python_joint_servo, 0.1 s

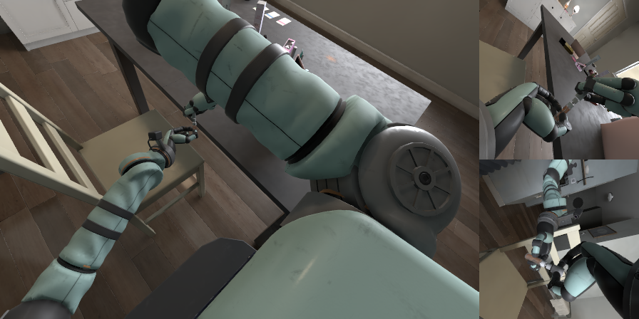R joints 116 12 147 110 63 137 -63, 484 -271 109, 50 25 -83, 5 95 32, 1, tips 15 29 90, 15 48 91, 6 38 53. L joints 49 0 -53 75 42 -29 113, 454 -264 72, -21 -97 -8, -88 15 45, 1, tips 16 -28 91, 15 -46 92, 5 -37 53. Torso joints 197. Camera 140 -54 541, 29 -44 -85, -69 -72 13
right.servo_j([2.020, 0.214, 2.573, 1.922, 1.096, 2.387, -1.097])
right.gripper.move(0.001)
right.move_thumb(0.015, 0.029, 0.090)
right.move_index(0.015, 0.048, 0.091)
right.move_middle(0.006, 0.038, 0.053)
left.servo_j([0.863, -0.007, -0.928, 1.309, 0.729, -0.511, 1.967])
left.gripper.move(0.001)
left.move_thumb(0.016, -0.028, 0.091)
left.move_index(0.015, -0.046, 0.092)
left.move_middle(0.005, -0.037, 0.053)
torso.move(0.197)

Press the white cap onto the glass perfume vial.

right.servo_j([2.012, 0.205, 2.565, 1.927, 1.089, 2.419, -1.119])
right.gripper.move(0.000)
right.move_thumb(0.018, 0.049, 0.077)
right.move_index(0.020, 0.029, 0.079)
left.servo_j([0.863, -0.007, -0.927, 1.311, 0.728, -0.514, 1.969])
left.gripper.move(0.000)
left.move_thumb(0.017, -0.040, 0.085)
left.move_index(0.017, -0.035, 0.086)
